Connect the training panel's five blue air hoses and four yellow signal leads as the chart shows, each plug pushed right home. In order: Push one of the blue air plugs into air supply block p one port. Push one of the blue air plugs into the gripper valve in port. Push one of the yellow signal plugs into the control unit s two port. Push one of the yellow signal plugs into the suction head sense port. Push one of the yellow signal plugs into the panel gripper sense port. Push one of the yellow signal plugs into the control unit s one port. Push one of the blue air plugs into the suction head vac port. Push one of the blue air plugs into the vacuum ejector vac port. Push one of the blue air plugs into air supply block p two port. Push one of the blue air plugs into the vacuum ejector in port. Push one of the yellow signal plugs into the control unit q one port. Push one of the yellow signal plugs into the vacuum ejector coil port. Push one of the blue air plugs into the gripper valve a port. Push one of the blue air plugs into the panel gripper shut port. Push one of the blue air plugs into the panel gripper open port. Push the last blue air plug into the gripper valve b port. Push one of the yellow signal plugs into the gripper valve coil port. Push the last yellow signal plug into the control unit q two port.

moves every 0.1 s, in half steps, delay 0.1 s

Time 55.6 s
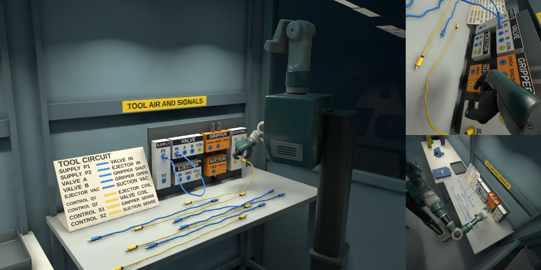C512 R552624680492589544402500481015t517526606i518568608m507544573r490540565l478540558e643578615

R409522409460548514500l501500501
R410530414460548514500e439580472
R413536421460548517500l501499501
R415544429460546517500
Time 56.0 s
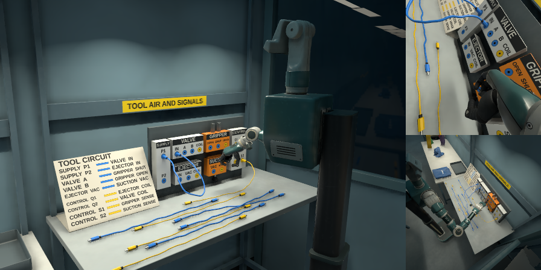C512 R533629660493598518402490517015t517526606i518568608m507544574r490540566l479540559e632591612

R418550436460546514500
R418552439460546514500
R421552438461548515500
R421554438462548513500
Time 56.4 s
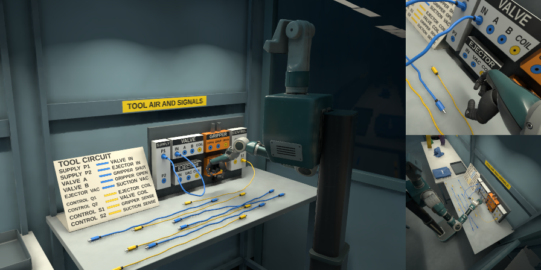C512 R514640645483598491415490552015t517526606i518568608m507544574r490540566l479539560e616607601

R421554438462544513500
R422552444468536512500
R428550450477528509500
R439540462488516504500
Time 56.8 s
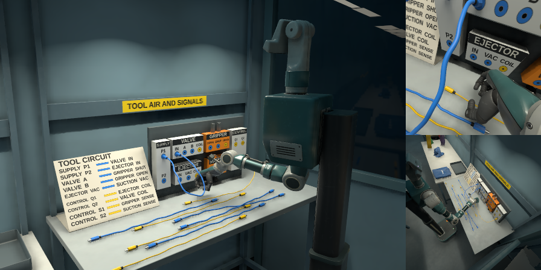C512 R497651632468591472437502578015t517526606i518568608m507544574r490540566l479539560e600618586

R453528474496508502500
R476514486
hold
hold
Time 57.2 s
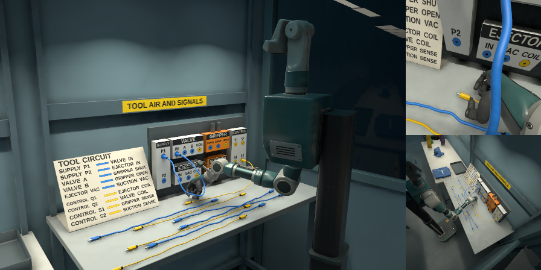C512 R486658626464588470443505582015t517526606i518568608m507544574r490540566l479539560e590620580

R501498498
hold
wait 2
R500500500
hold
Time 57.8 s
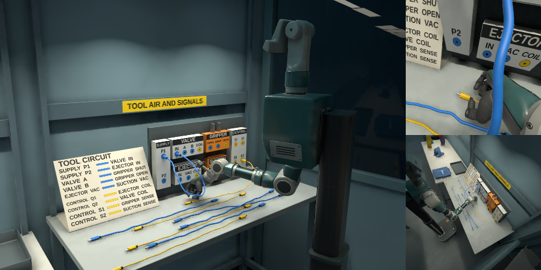C512 R486658627464588470443505582015t517526606i518568608m507544574r490540566l479539560e591620580

hold
hold
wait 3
R492508487498502499500e497498505
R486518478e496498507
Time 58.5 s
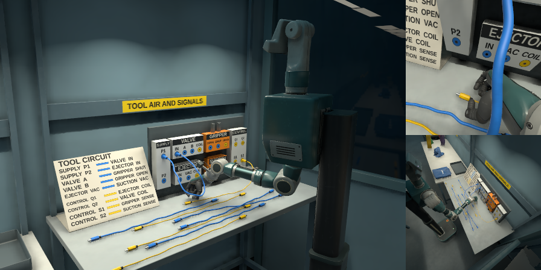C512 R486658627464588470443505582015t517526606i518568608m507544574r490540566l479539560e590620580

R488524482500502500500e496498502
R494526491e496500499
R499524494
R499518497
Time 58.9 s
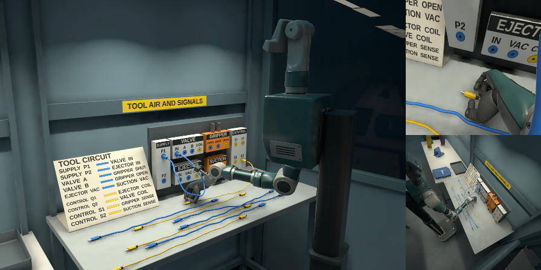C512 R484663624464588470445506583015t517526606i518568608m507544574r490540566l479539560e590619581

R501508498
R502504497
hold
Ri499501501
Rt500503500i499498501
Rt500505500i500496501
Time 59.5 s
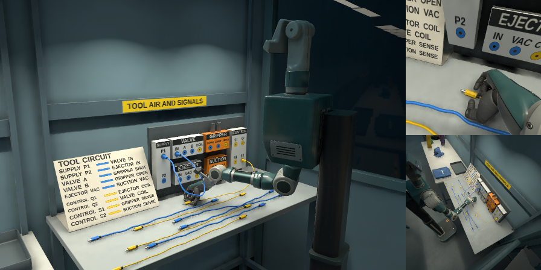C512 R484665624463588470445505583014t517526606i518567607m507544574r490540566l479539560e589620580

R502502497
Rt500503500i500495500
Rt500502500i500495500
R501500496t500502500i500495500
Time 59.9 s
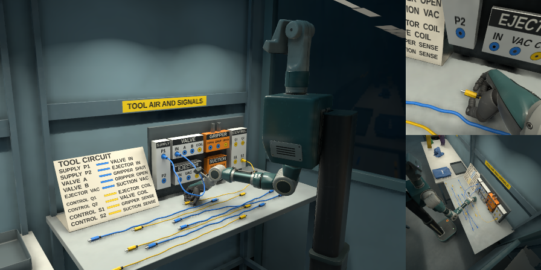C512 R484665624463588470445505583008t517531607i518563608m507544574r490540566l479539560e589620580

Rt500502500i500495500
Rt500503500i500495500
R502500497t501502498i501497498
R502496497t502510494i502490494m500500497r500500498l500500498
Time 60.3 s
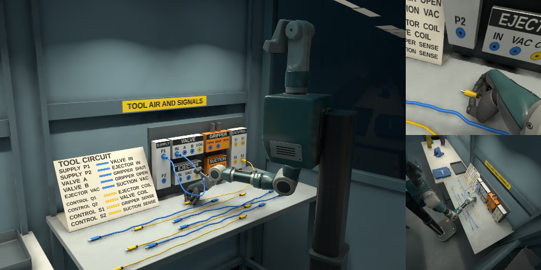C512 R484665624464588470445505583003t517533607i518558608m507544574r490540566l479539560e589620580

R503476499500502500500t502517490i503485490r500500497l500500497
R509452504500506500500t501511494i502490494m500500497l501500497
R537438520497520501500t500506497i501493496m500500497r500500497l501501497
R566440539492536502500t501506497m500500497r500500497
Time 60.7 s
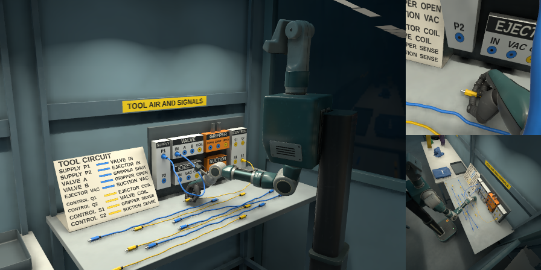C512 R485660625463588471446506584001t518534605i519558607m507544571r490540563l479539557e590620580

R589452557489548502500t501507497i502492496m500500497r500500497l500500498
R600468566488556504500t501509495i502490494m500500497r500500497l500500498
R603478573488560504500t501511494i502488493m500500497l500500498e533504483
R599484575486562503500t501513493i502486492m500500497r500501497l500501498e528500497
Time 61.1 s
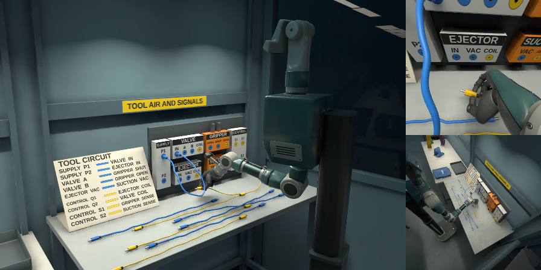C512 R502650636453585478476511596001t518534605i519558607m507544567r491540560l479540554e598622575

R591488572487562501500t502515492i504485490m500500497e518498505
R581492566489560502500t502517490i503483488m500501498l500501499
R567492559488560504500r499501499l500501499e491498506
R553492550486562503500t502519489i504481488m500501499e485496516
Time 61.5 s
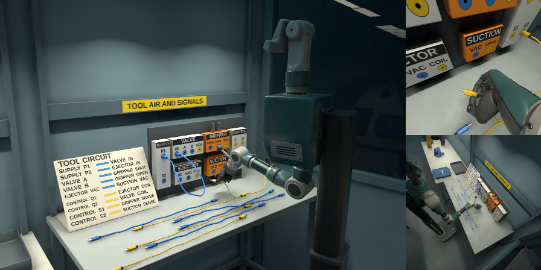C512 R521647653444583494520521596001t518535605i519557607m507544563r491541557l479541552e602622574

R538494544487562501500r499501499e478494526
R526496541489558502500t502517491i503482489r500502499e471492529
R521498552489552502500t502519489i504481487e461488534
R521498567492544502500t502516492i503484490
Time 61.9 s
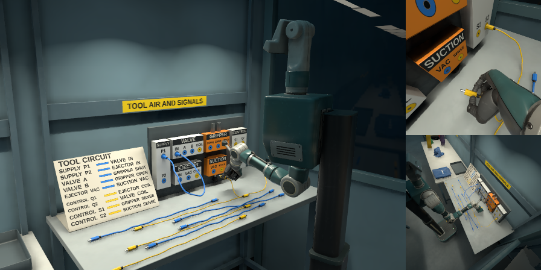C512 R530646664443581511558531576002t518535606i519557608m507545563r490542556l478541551e598621579

R517498572494528501500t501512495i502488493m500500499l500501499
R516498566498514499500t502514493i503486491
R513496549t501513494i502487492
R506496528500502500500t502514493i502486491m500500501
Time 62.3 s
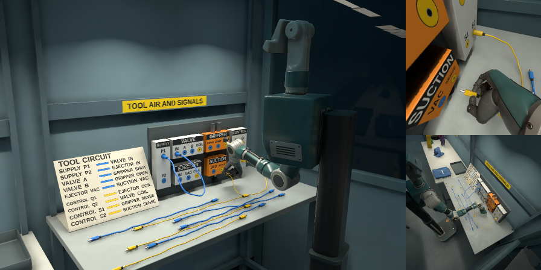C512 R534646679445581520573535559002t517534606i519557608m507545562r490543556l478542550e590617588

R502498511t502513493i503487492
R502498504t502509496i501490495
R502498501i502491495
hold
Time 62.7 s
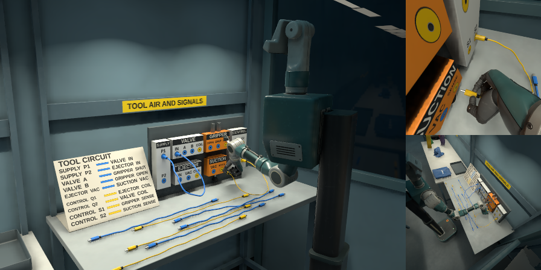C512 R535646684446581520574535558002t518534606i518557608m507545563r490543556l478542550e589615591

Rt501509496
hold
hold
hold
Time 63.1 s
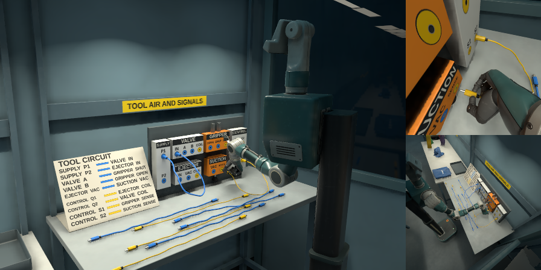C512 R535646684446581520574535558002t518534606i519557608m507545563r490543556l478542550e589615591

hold
R501498496
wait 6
R496496502498506499500
R493494507499512497500
R490494508499508497500
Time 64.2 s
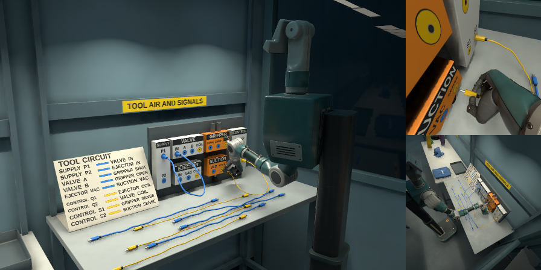C512 R534646684446582521575535557002t518534606i519557608m507545563r490543556l478542550e588615591

R493496507
R496496507
R498496503
R498492503
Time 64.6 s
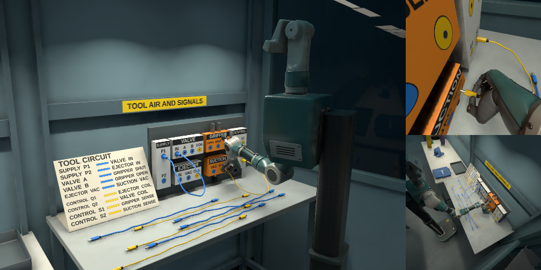C512 R533645687448582522577534554002t518534606i519557608m507545563r490543556l478542550e585613593

R498490503
Ri502489493l500499501
Rt502512495i502487492
Rt502514493i503485490
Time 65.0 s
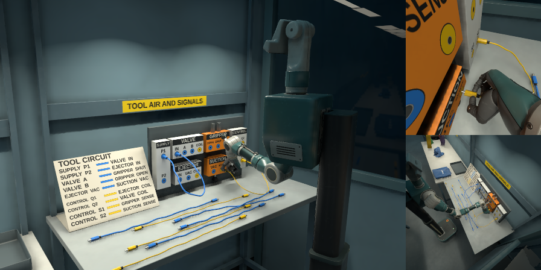C512 R533644687448582522577534554002t517534606i519557608m507545563r490543556l478542550e584613594

Rt502516492i502483489
Rt503518490i502482486
R497496501t504520489i503480485
R494496506t504519490i504481486
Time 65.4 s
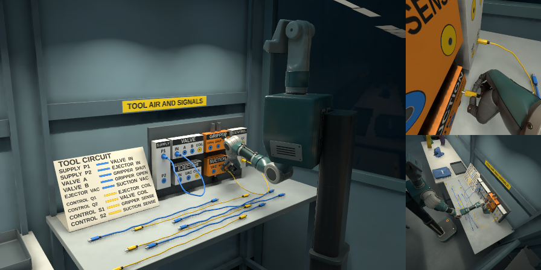C512 R533644688448582522577534554002t517534606i519557608m507545563r490544556l478541551e584613594

R488496511
R485494516t504519489
R485494516
R487492513
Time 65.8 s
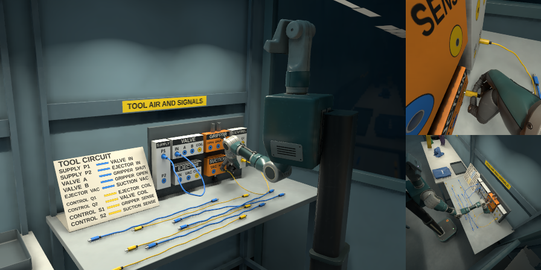C512 R531644689448583522577534553001t515535606i518557608m507545563r490544556l478541551e582611596

hold
hold
hold
R499494497
R505496489
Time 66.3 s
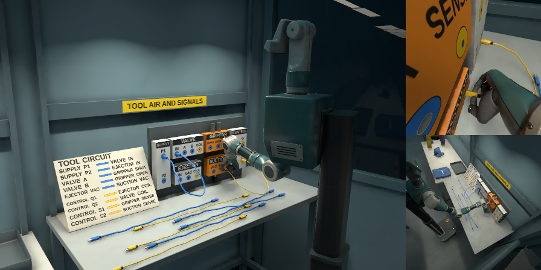C512 R531644690448583522577534553001t515535606i518557608m507545563r490544556l478541551e582611596

R506496487t504519488i504481487
hold
hold
R503496495t502515492i503485491
